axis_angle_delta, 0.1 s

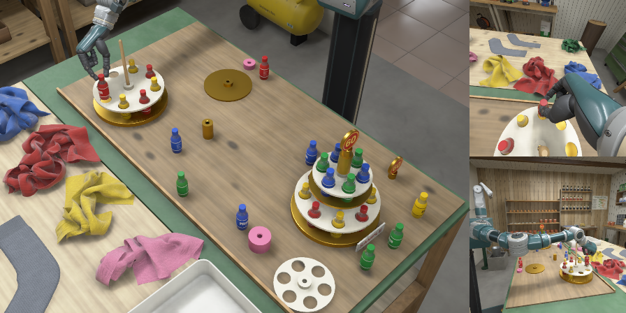R 743 -372 161, 20 46 -87, 91 -41 0, 6, tips 16 30 124, 16 58 125, 7 45 65, -10 41 59, -21 41 53. Base. Camera 1490 715 1193, -53 -42 -74, -62 78 0

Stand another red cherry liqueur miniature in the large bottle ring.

position: -0.1 0.0 -0.3; gripper: 0.0; thumb: 0.1 0.7 -0.2; index: 0.0 -0.6 -0.2; middle: 0.0 0.0 0.0; ring: 0.1 0.0 0.1; little: 0.1 0.0 0.0
